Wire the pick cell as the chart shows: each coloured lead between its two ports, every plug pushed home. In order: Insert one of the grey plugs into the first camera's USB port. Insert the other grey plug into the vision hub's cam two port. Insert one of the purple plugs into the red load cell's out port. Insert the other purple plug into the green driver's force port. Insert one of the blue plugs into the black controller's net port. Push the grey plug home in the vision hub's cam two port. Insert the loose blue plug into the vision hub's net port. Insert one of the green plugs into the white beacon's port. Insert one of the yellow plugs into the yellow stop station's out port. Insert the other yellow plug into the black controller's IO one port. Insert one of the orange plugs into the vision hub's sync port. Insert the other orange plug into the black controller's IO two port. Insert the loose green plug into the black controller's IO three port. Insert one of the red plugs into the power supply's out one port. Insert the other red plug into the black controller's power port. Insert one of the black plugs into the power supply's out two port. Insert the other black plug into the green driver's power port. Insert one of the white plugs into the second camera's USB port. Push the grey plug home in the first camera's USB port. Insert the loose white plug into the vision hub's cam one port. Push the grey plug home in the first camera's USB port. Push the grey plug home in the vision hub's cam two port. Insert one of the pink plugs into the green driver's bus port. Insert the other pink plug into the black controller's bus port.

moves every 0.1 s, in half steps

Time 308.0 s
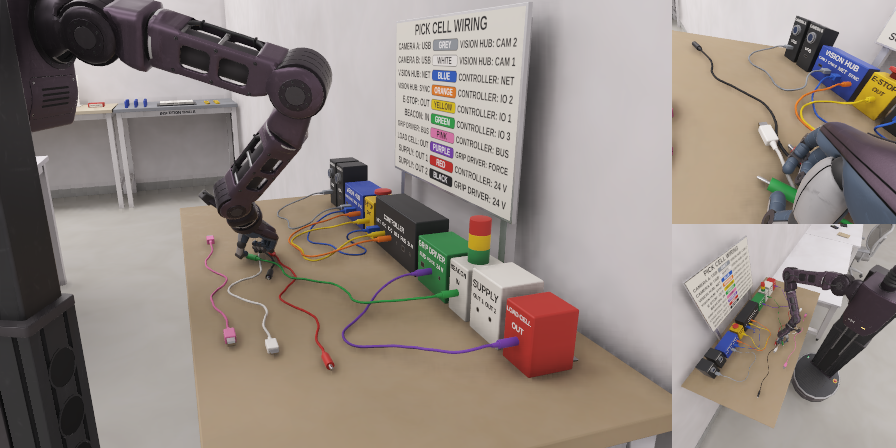C518 R450606522472593524564499577010t514523591i515556592m505536562r492534555l482533550e483515466

R491516504
R493516503t500498500i499501500
R495510504
R499504503t500499500
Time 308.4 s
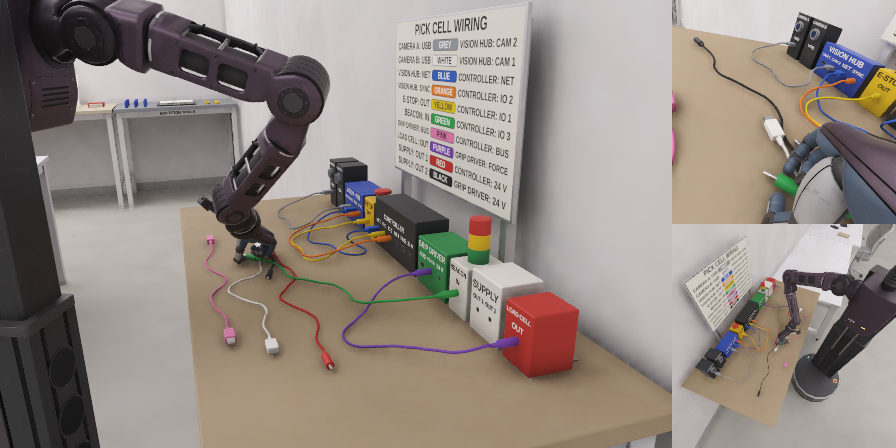C518 R449608522472593524564499577012t514522591i514556592m505536562r492534555l482533550e482518467

R507502497
R515502489
R513504490
R506506493i500501499m500500501
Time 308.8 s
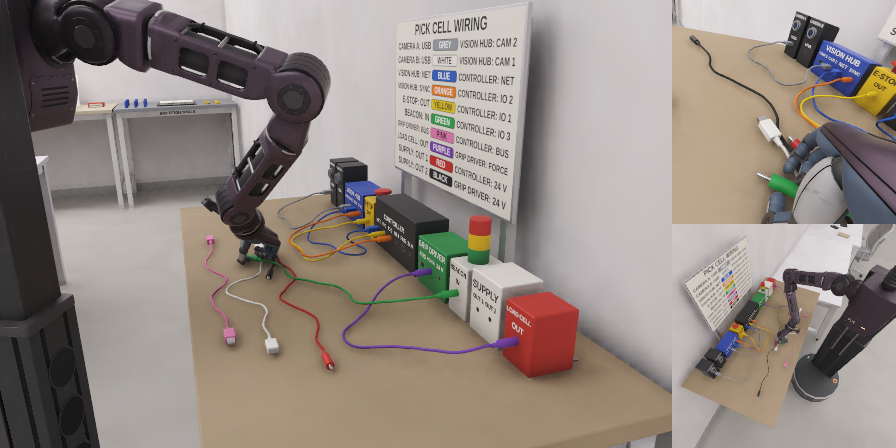C518 R452609521472593524564499577012t515522591i514557592m505536562r492534555l482533550e482517467

hold
R499506498
Rt499499500m500501502
Rt499505500i500496500m500500501
